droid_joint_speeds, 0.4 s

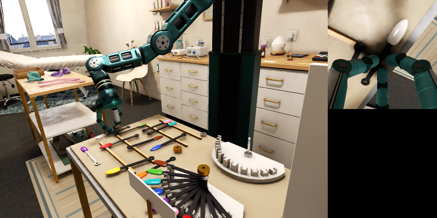R joints 35 41 41 37 -98 68, 508 -218 27, 0 0 -100, -22 -98 0, 15, tips 0 -15 152, 14 8 152, -14 8 152. Torso joints 730. Base. Camera 942 424 377, -71 -61 -35, -63 77 -6

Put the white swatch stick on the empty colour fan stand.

[0.00, 0.00, 0.00, 0.00, 0.00, 0.00, 0.96, 0.000, 0.010, 0.001, -0.010, -0.006, 0.001, 0.012, -0.009, 0.001, 0.000, 0.000, 0.000, 0.000]
